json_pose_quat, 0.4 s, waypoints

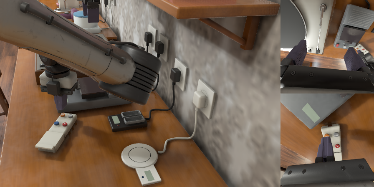R 219 137 66, 0 0 -100, 88 -48 0, 0. L 367 407 266, 0 0 -100, 0 -100 0, 94. Camera 194 -619 519, 31 82 -49, 94 -33 4
{"right": {"position": [0.219, 0.137, 0.066], "rotation": [0.002, 0.860, 0.510, -0.001], "gripper": 0.000}, "left": {"position": [0.367, 0.407, 0.266], "rotation": [0.000, 1.000, 0.000, 0.000], "gripper": 0.094}}

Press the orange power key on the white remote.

{"right": {"position": [0.217, 0.136, 0.034], "rotation": [0.001, 0.860, 0.510, 0.000]}}
